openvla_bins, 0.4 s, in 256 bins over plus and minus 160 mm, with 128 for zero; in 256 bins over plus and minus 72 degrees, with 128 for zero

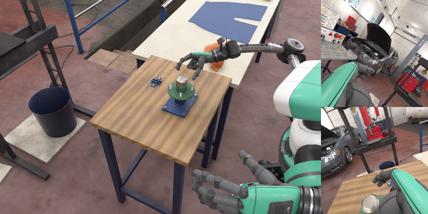R 115 -156 1178, -62 79 3, -68 -55 49, 81, tips 15 -1 124, 24 94 126, 6 94 126, -10 40 65, -22 40 59. L 118 112 505, -54 -39 75, 84 -26 47, 96, tips 15 12 123, 21 -106 124, 4 -106 125, -13 -107 122, -28 -104 102. Base. Camera 1763, -1 -70 -71

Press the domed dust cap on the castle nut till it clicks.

166 95 109 128 128 128 214 128 128 128 128 128 128 128 128 128 128 128 128 129 128 128 128 128 128 128 128 128 255 128 128 128 128 128 128 128 128 128 128 128 128 128 128 128 128 128 128
